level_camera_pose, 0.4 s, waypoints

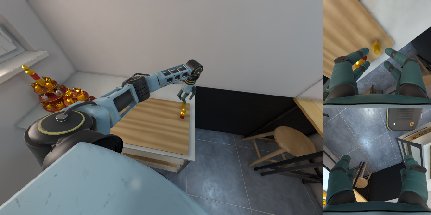R 442 334 -91, 0 100 1, -81 0 59, 112, tips 19 -66 131, 19 66 131, -19 66 131, -19 -66 131. L 158 524 486, 0 100 0, 83 0 56, 33, tips 18 25 130, 19 -25 131, -19 -25 131, -19 25 131. Base. Head 36 52. Camera 1395, 0 79 61, 100 0 0
R611584227500600501419500559112t500500500i500500500m500500500r500500500 L540631371500600500583500556033t500500500i500500500m500500500r500500500 B500500500 E500500

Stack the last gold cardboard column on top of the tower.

L540632372500600501583500556033t500499500r500501500
